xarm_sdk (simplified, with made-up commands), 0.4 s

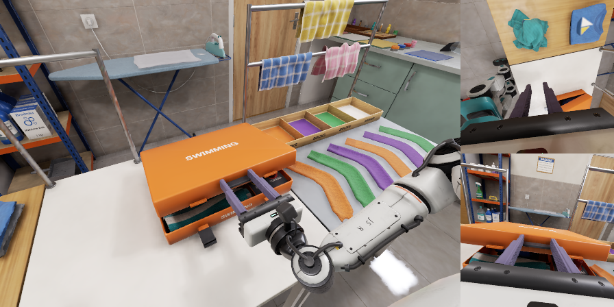R 480 -205 958, 99 6 -12, 6 -100 -1, 70. L 354 355 1111, 14 -26 -96, 99 2 14, 31. Base. Head -24 40. Camera 148 -35 1361, 70 -31 -64, -41 -91 0
right.set_servo_cartesian([479.7, -204.9, 957.9, -176.8, -83.2, 0.0])
right.set_gripper_position(465)
left.set_servo_cartesian([353.6, 355.2, 1111.3, 171.7, 15.0, 89.1])
left.set_gripper_position(207)
base.move(0.0, 0.0, 0.0)
head.move(-24.1, 40.0)

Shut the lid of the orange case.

right.set_servo_cartesian([469.2, -204.6, 923.6, -177.6, -82.7, 0.3])
right.set_gripper_position(430)
left.set_servo_cartesian([353.3, 355.4, 1111.4, 171.7, 15.0, 89.1])
base.move(0.2, 0.1, 0.0)
